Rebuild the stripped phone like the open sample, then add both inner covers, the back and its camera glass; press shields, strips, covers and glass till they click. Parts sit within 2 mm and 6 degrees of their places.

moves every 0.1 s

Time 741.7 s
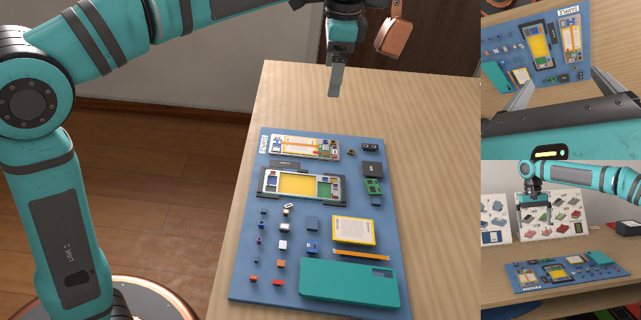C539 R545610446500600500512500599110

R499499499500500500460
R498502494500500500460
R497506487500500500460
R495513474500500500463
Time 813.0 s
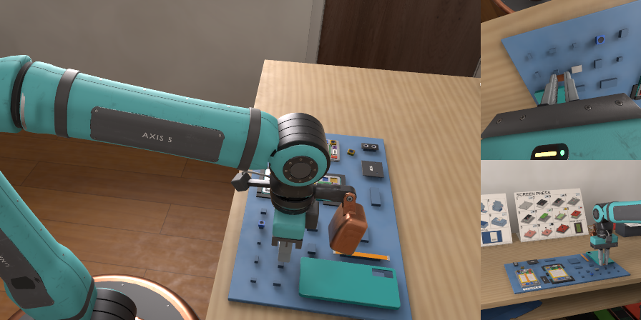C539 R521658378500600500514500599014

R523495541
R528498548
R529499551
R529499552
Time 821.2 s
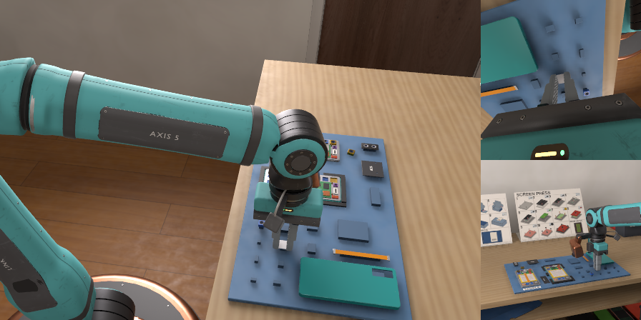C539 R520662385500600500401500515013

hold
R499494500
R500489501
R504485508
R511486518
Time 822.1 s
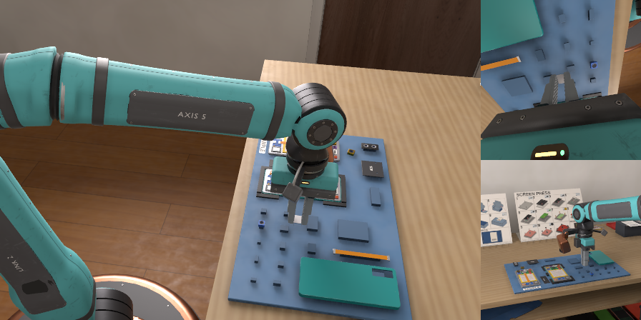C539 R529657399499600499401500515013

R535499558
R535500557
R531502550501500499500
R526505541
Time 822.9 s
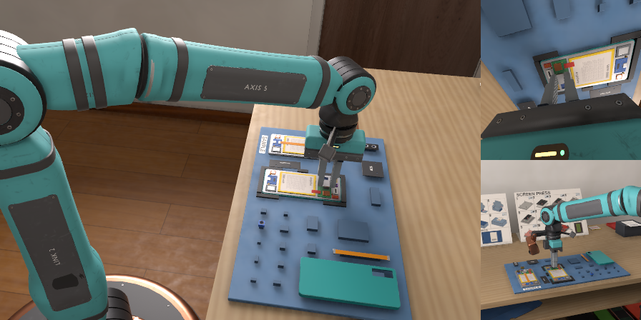C539 R546660425500600500401500515013

hold
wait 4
R500499499
hold
hold
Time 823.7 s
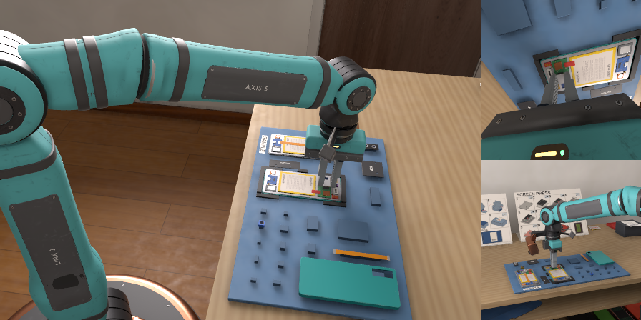C539 R546660425500600500401500515013

R499498499
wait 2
R499501499
R498503499
R498504499
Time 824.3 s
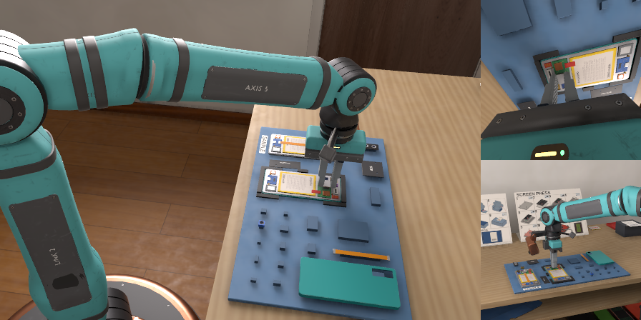C539 R546660425500600500401500515013

R499503499
R499502499
hold
hold
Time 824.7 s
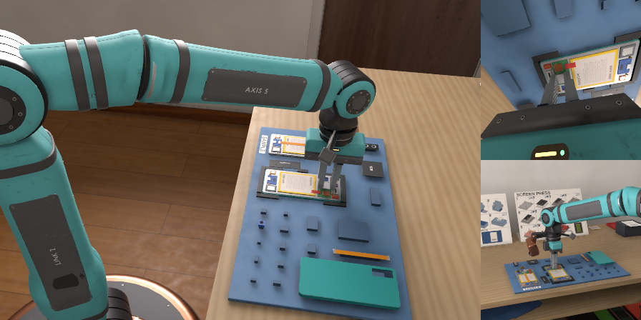C539 R546662425500600500401500515013

hold
R499499499500500500504
hold
hold
R499496500
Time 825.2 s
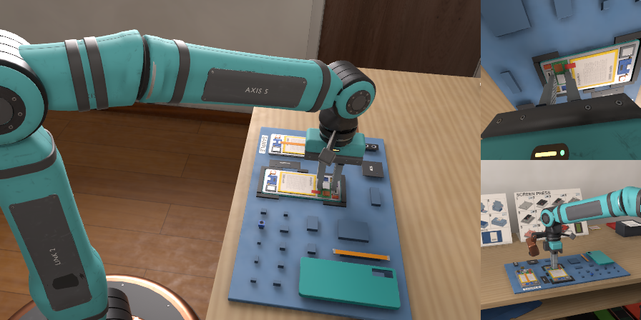C539 R546662425500600500401500515017

R499494500
hold
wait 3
R499498499500500500482
hold
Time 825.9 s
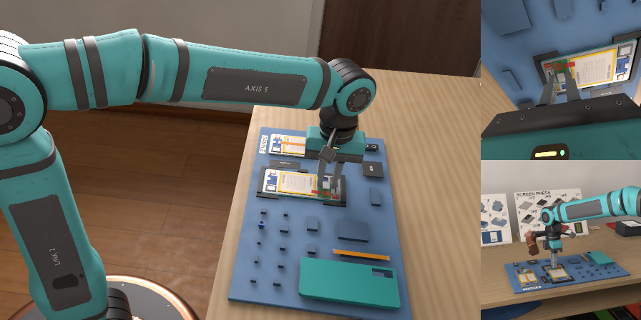C539 R546660425500600500401500515017

hold
R499499500
hold
hold
R499500500
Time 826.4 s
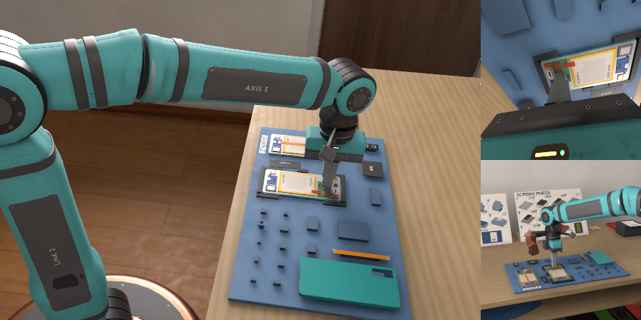C539 R546660425500600500401500515000

R499501501
R499503501
R499505501
R499506500
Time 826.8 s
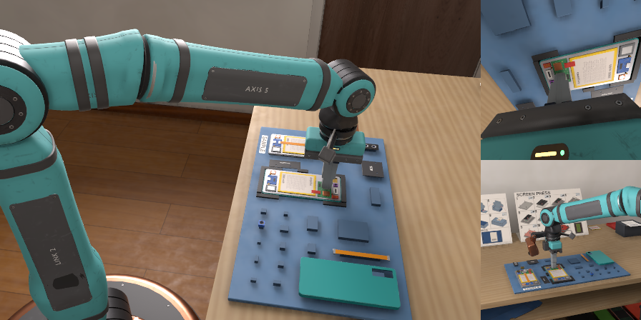C539 R546661425500600500401500515000

R499507500
R499508500
hold
R499503500
R499496500
R499493500
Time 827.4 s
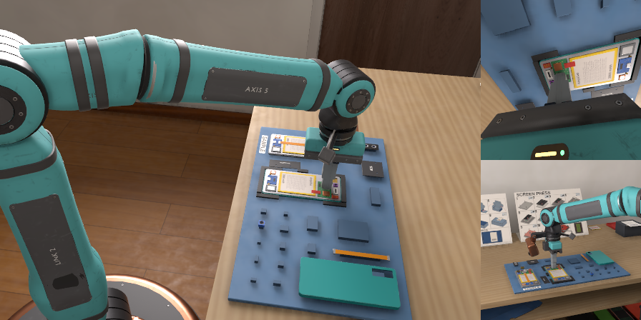C539 R546662425500600500401500515000

R499492500
R499494499
hold
hold
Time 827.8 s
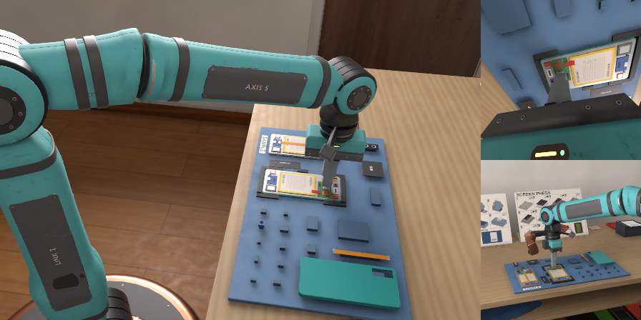C539 R546660425500600500401500514000

hold
R501493490500509500522
R503488479500521500500
R507488462500538500500
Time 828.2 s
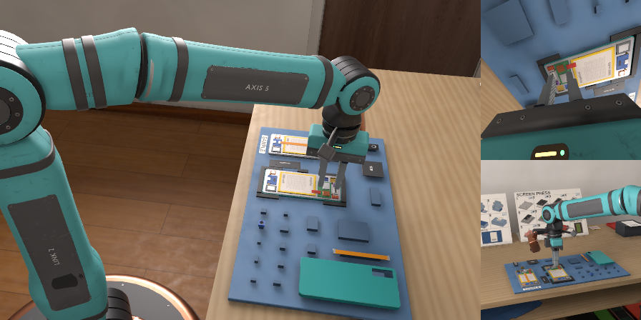C539 R547658421500600500404500528022

R509493448500551500500
R511497439500559500500
R512499435500563500500
R512499435499564500500
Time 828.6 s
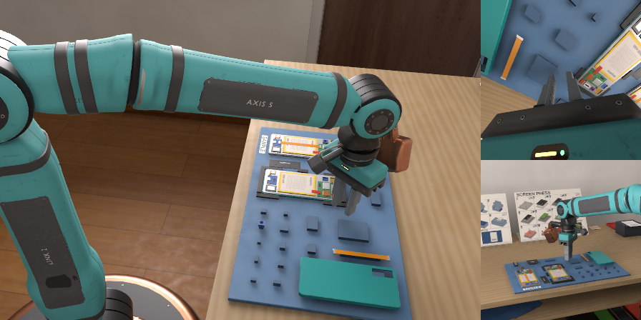C539 R550657405499600501435499576022

R512500436499563500500
R510502443499556500500
R508505453499546500500
R505506467498532500500
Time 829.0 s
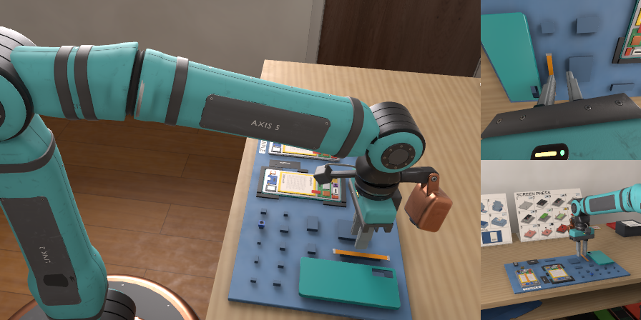C539 R554658385500600501497499600022

R503506480498519500500
R501504490499509499500
hold
hold
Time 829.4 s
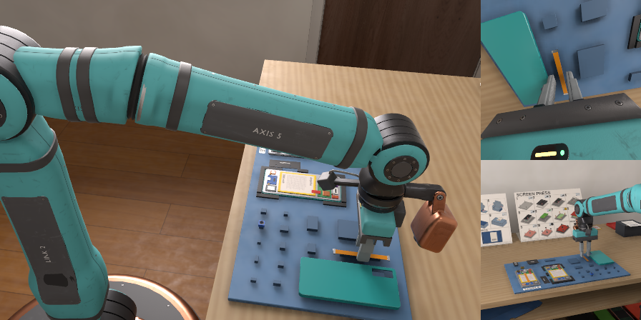C539 R555660380500600500514500599022

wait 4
R499499501
hold
hold
hold
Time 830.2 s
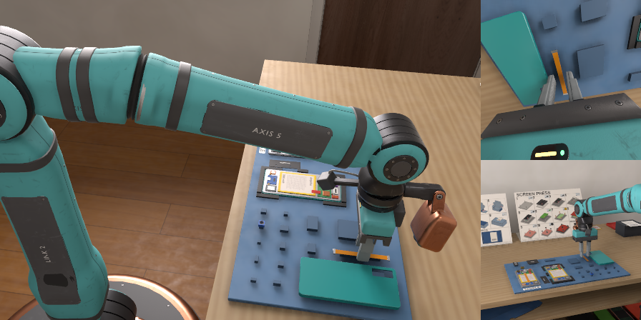C539 R555660380500600500514500599022

R500502500500500500497
R500505500
R499506500500500500497
R499504500
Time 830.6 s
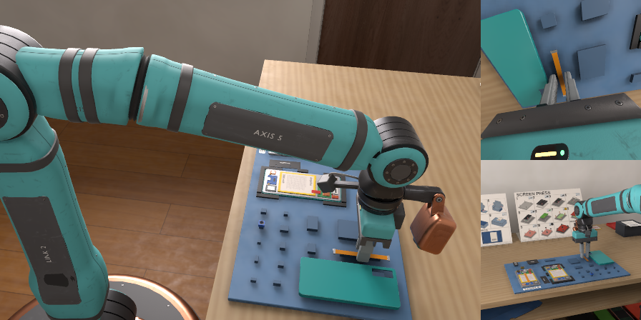C539 R555661380500600500514500599016

R499502500500500500497
hold
R499500500500500500497
hold
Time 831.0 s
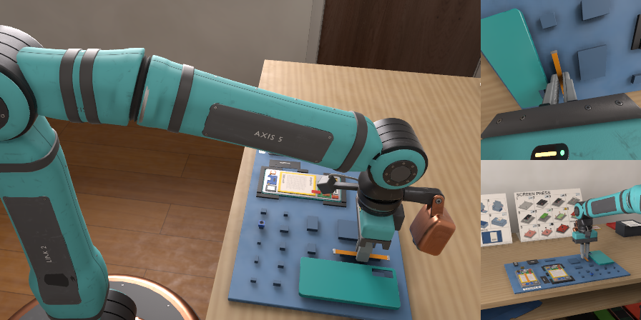C539 R555662380500600500514500599010

R499499500500500500497
hold
hold
R499493500
R498488501
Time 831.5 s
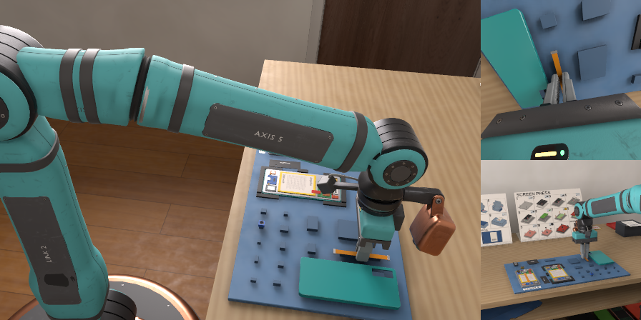C539 R555662380500600500514500599008

R495485508
R490486517
R483490532
R477494544
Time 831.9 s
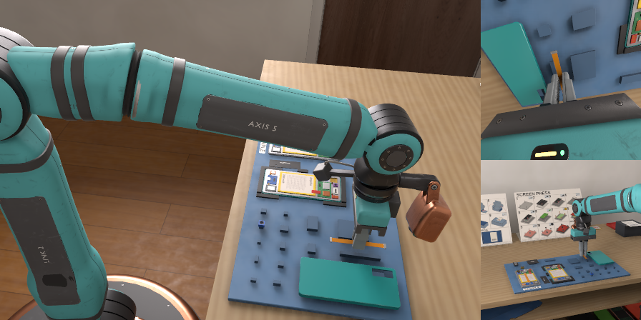C539 R553657385500600500514500599008

R473498552
R472499554
R471499554
R471499555
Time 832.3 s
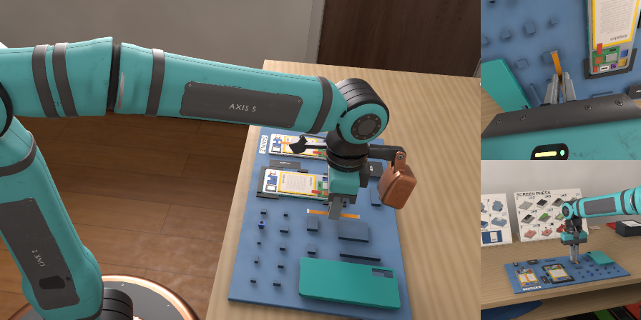C539 R544657403500600500514500599008

R471499555
R471500554
R474503548
R479506539
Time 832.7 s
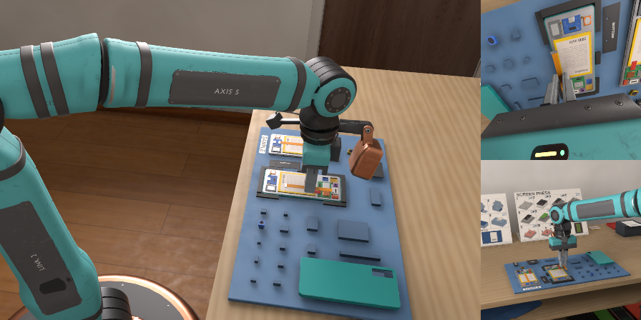C539 R535657421500600499514500599008

R486507527
R491507516
R495505508
hold
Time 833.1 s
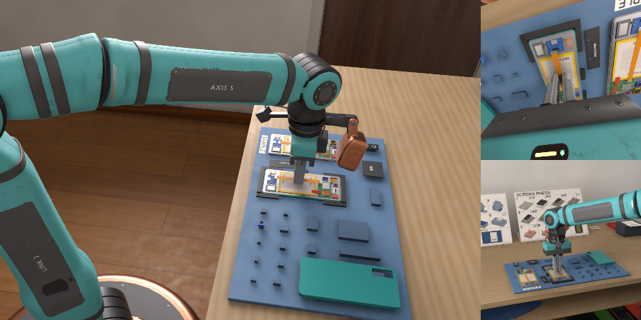C539 R531660428500600500514500599008

hold
hold
R499501499
R499503499
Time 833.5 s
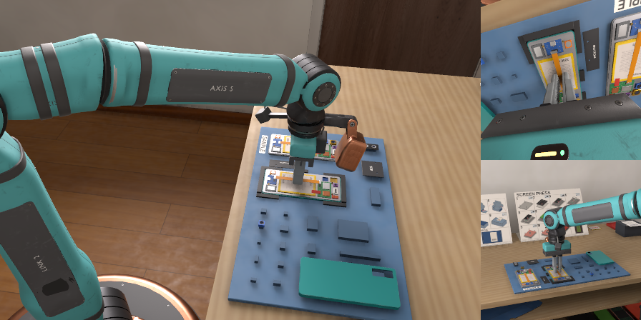C539 R531660428500600500514500599008

R499504499
R499503500
hold
hold
hold
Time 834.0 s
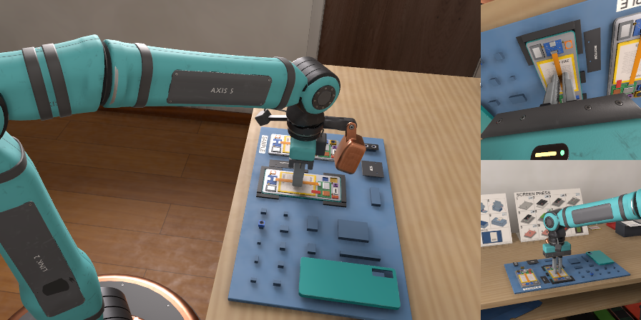C539 R531662428500600500514500599008

R499499500500500500540
R499499500500500500540
R499499499500500500532
R499499499
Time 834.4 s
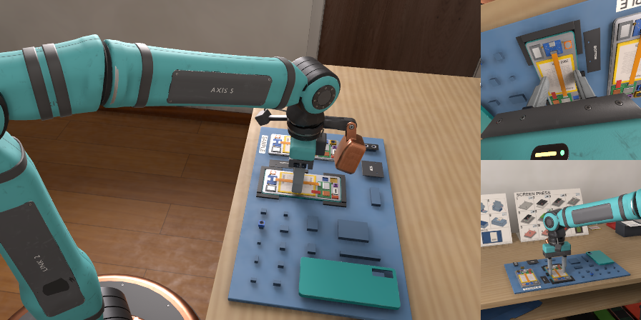C539 R531662428500600500514500599049

hold
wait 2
R499495500
R500492500500498500500
R502491499500483500500
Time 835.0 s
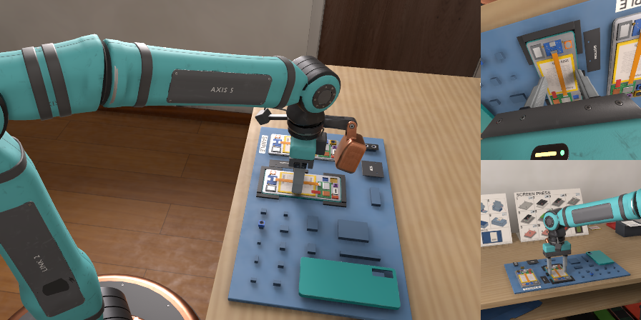C539 R531661428500600500514500599054

R505493498500465500500
R508495498500448500500
R510497498500439500500
R511499498500434500500
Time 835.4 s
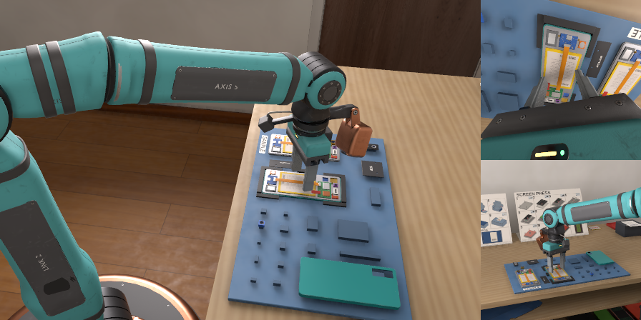C539 R534659428500600500465500593054

R511500497500432500500
R510501497500432500500
R510501497501434500500
R508503498501448500500
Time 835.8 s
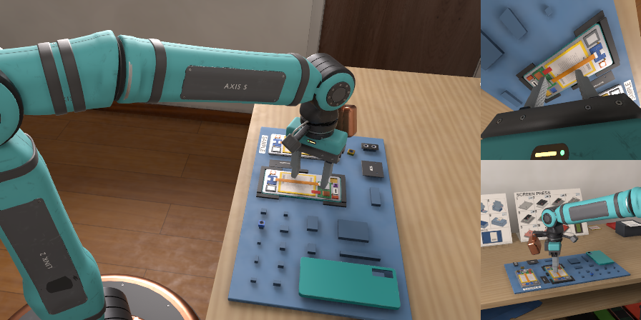C539 R537660427500600500409500541054

R505504499500469500500
R501507499500487500500
R499510499
R499513499
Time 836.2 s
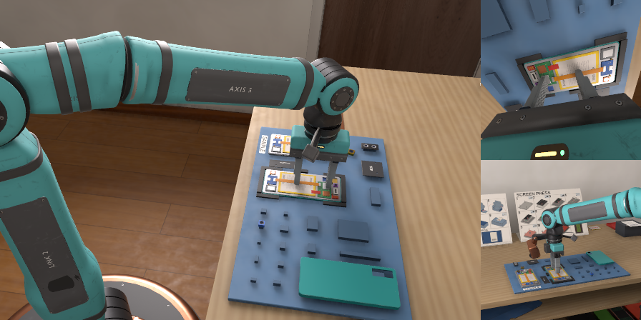C539 R539661427500600500401500514054

R499516500500500501500
R499518500500500502500
R499518500500500503500
R499518500500500503500
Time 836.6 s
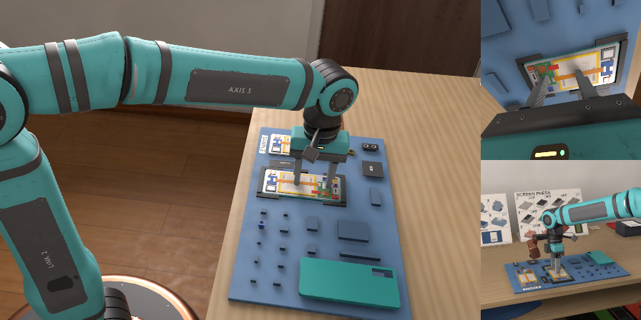C539 R539662427500600500401500514055

hold
R499510500
R499498500500500501500
R499493500500500500500
R498492500
hold
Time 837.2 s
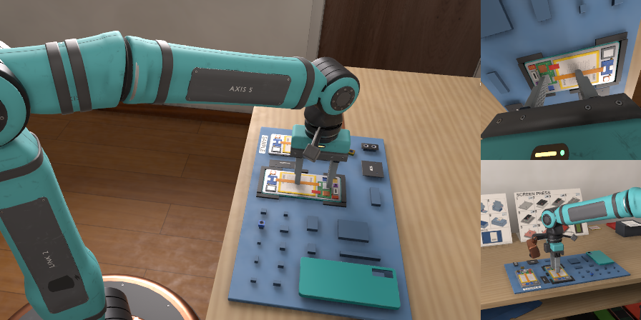C539 R539661427500600500401500514054

hold
R499498499
hold
hold
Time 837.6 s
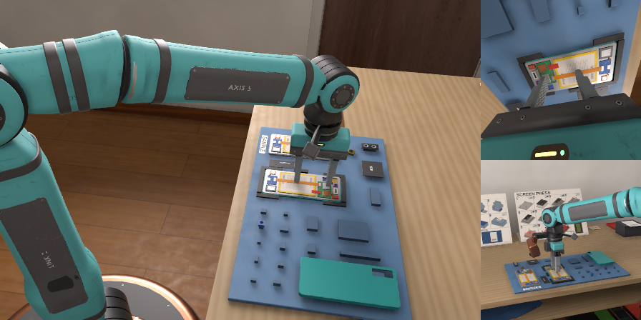C539 R539660427500600500401500514054

R498498499500502500470
R493493494500510500500
R486489487500521500500
R476489475500537499500
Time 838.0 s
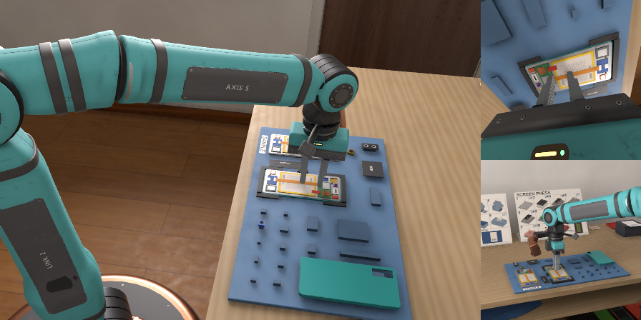C539 R537659425499600500403499524024

R468493466500550500500
R462496460500559500500
R460498459500563500500
R460499459499564500500
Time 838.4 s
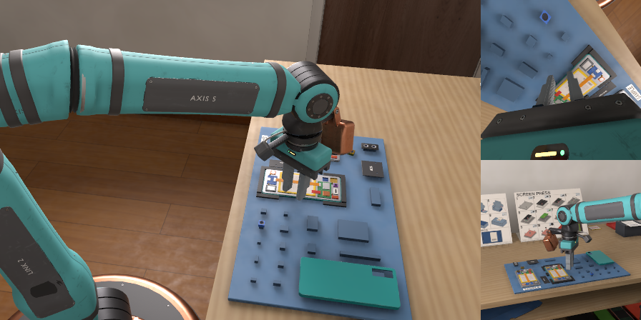C539 R526657413500600501435499576024

R461500460499563500500
R465502464499556500500
R471503470499546500500
R480504479499532500500
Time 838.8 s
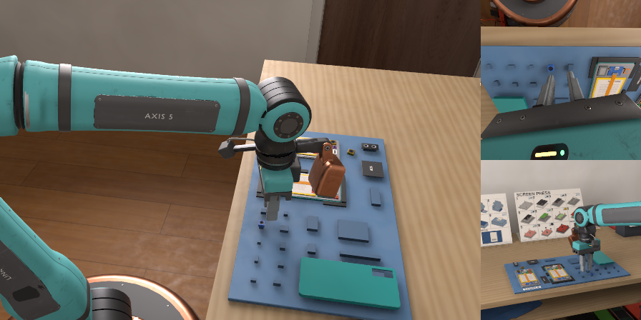C539 R514658401500600501497499600024

R487504488499519500500
R494503494500509500500
R497501498
hold
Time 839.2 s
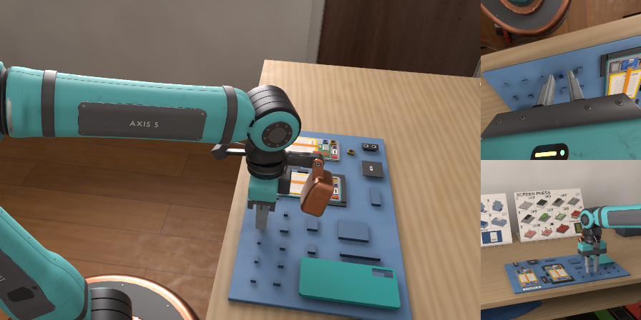C539 R511659397500600501514499599024

hold
R499501500499500500497
R499503500
R499504500500500500497
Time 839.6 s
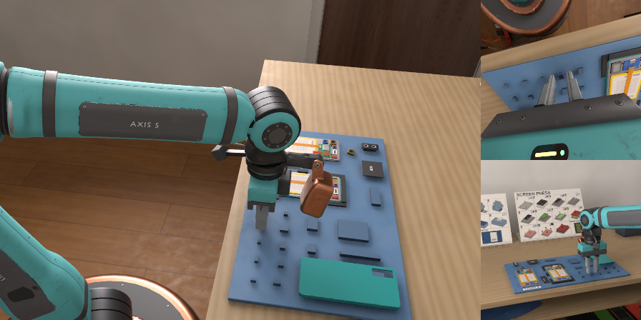C539 R511660397500600500515500599018

R499503501
R499502500500500500497
hold
R499500500500500500497
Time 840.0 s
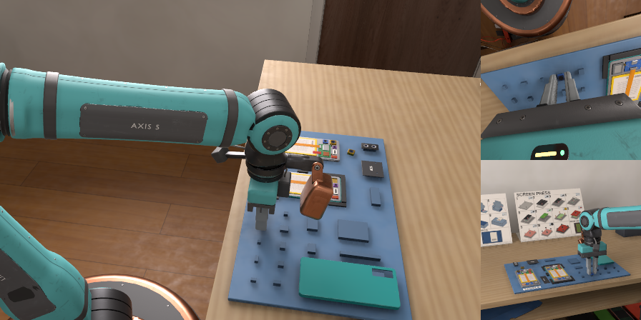C539 R511661397500600500515500599012

hold
R499499500500500500497
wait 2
R500493500
R500489501
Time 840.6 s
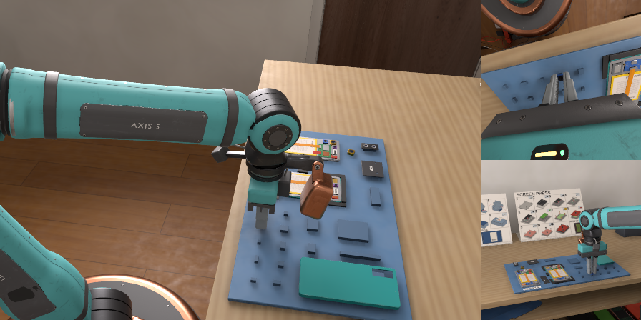C539 R511660397500600500515500599011

R505488506
R512491513
R523494523
R532497531
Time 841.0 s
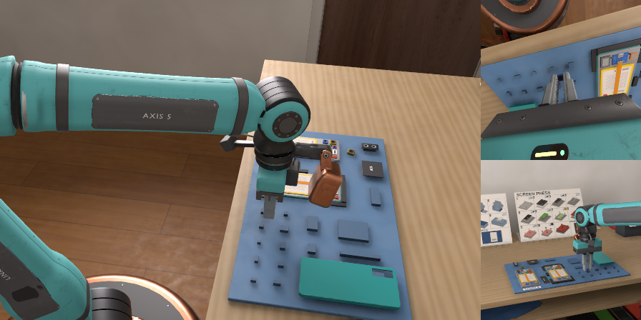C539 R516657402500600500515500599011

R538499537
R540499539
R540499539
R539499539
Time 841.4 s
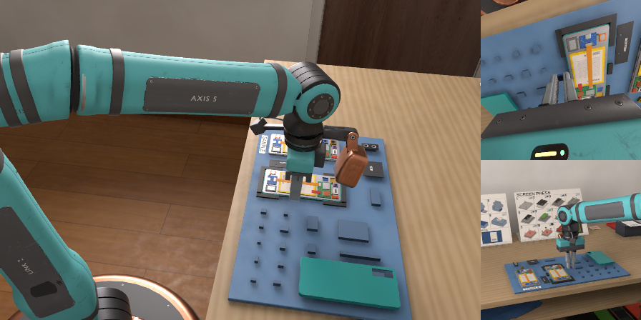C539 R530657415500600499515501599011

R539499538
R539499538
R534502534
R528504528
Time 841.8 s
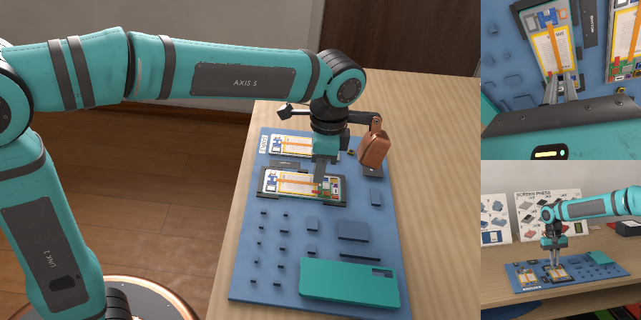C539 R542658428500600499515501599011

R518505518
R511505511
hold
hold
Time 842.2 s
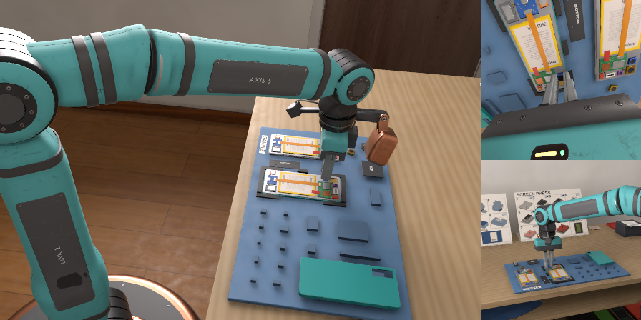C539 R546659431500600500515500599011

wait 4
R499499499
hold
hold
R499502499
R499504499
R499505499
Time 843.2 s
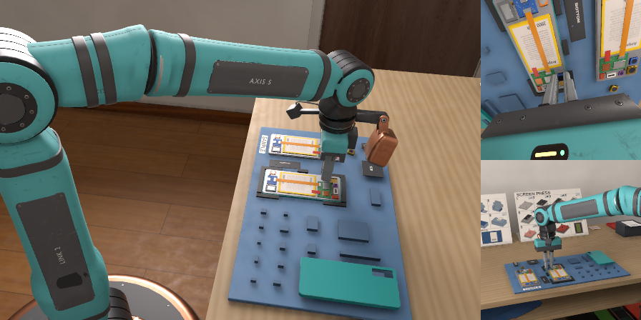C539 R547660431500600500515500599011

R499504499
R499502499
hold
hold
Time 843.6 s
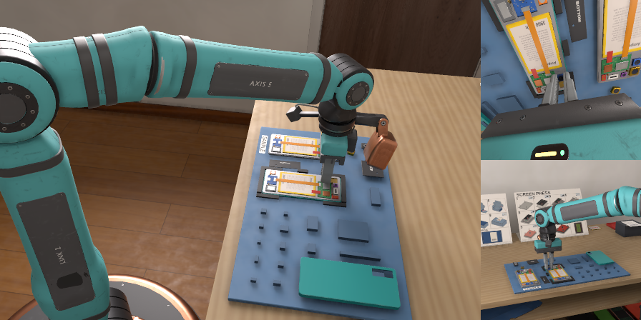C539 R547662431500600500515500599011

hold
R499499499500500500504
hold
hold
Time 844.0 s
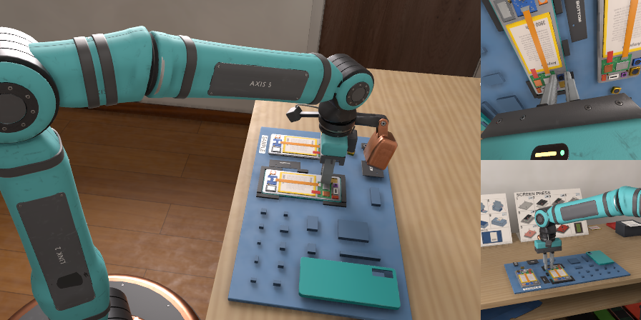C539 R547662431500600500515500599015

hold
hold
R499496499
R499494499
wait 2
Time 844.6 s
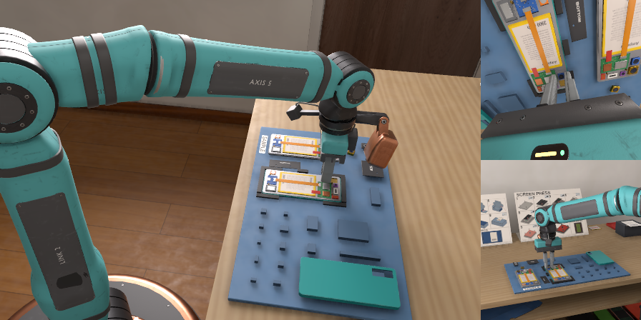C539 R547660431500600500515500599015

hold
R499499500
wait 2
R502492503500509500509
R506487508500520500500
R511487515500536500500
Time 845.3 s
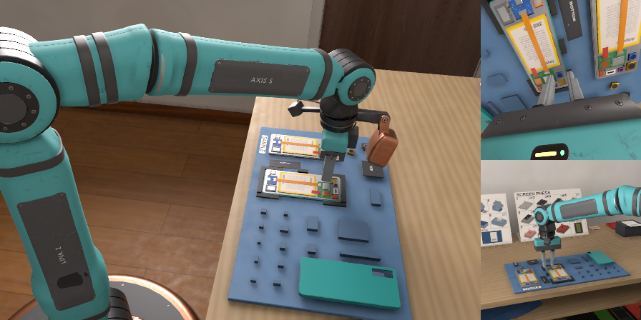C539 R547659432500600500523500597024

R515492520500549500500
R518497523500558500500
R519499525500562500500
R519499526500563500500
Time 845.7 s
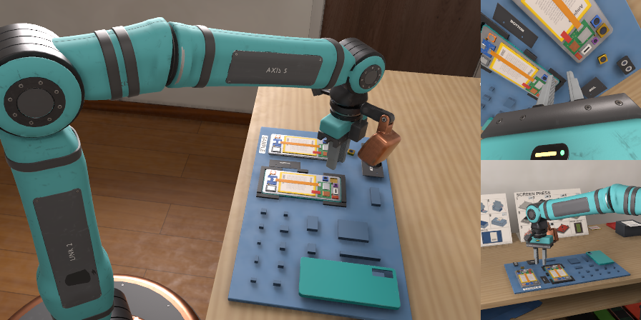C539 R552657438500600500569500573024

R519499525500562499500
R519499525500562500500
R519499524500561500500
R517501522500555500500
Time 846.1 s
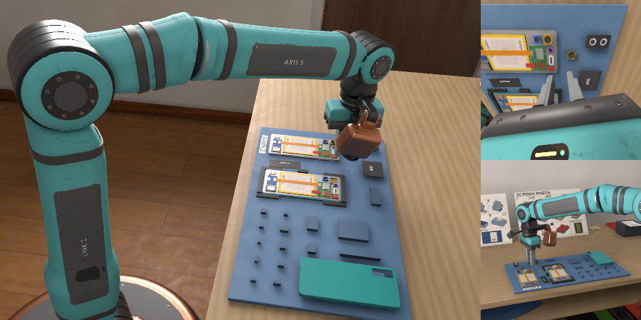C539 R560657448500600500600500500024

R514504518500545500500
R509505512500531500500
R505505507501519500500
hold
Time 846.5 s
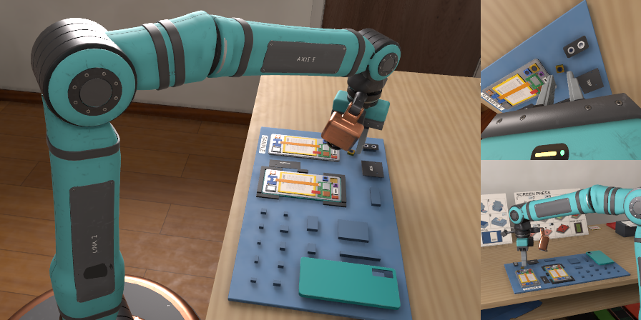C539 R564659453500600500591500458024

R500501500
hold
hold
hold
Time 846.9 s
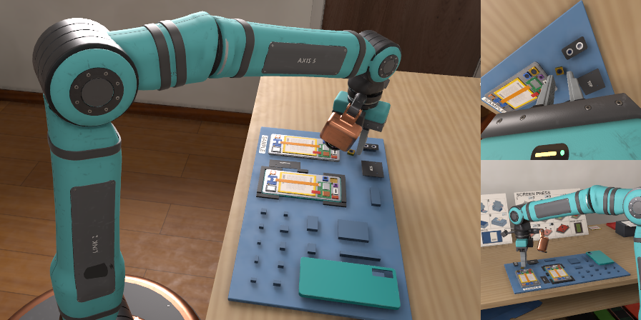C539 R564660454500600500589501455024

hold
R498501499
R498503499
R498505500
R499505500
